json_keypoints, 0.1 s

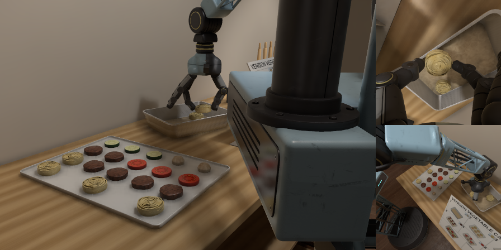R 822 227 101, 0 -1 -100, 5 100 -1, 52, tips 0 -39 176, 30 113 166, 0 37 178, -30 113 166. Camera -340 304 398, 95 -2 -31, -2 -100 2
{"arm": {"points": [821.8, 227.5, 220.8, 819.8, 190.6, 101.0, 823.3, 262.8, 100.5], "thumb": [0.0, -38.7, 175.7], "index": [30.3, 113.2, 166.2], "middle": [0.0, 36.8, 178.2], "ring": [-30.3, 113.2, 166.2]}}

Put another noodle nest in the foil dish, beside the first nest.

{"arm": {"points": [868.3, 207.2, 220.1, 867.4, 176.8, 100.6, 870.5, 234.0, 99.7], "thumb": [0.0, -35.5, 174.9], "index": [30.3, 113.4, 166.1], "middle": [0.0, 32.3, 177.3], "ring": [-30.3, 113.4, 166.1]}}
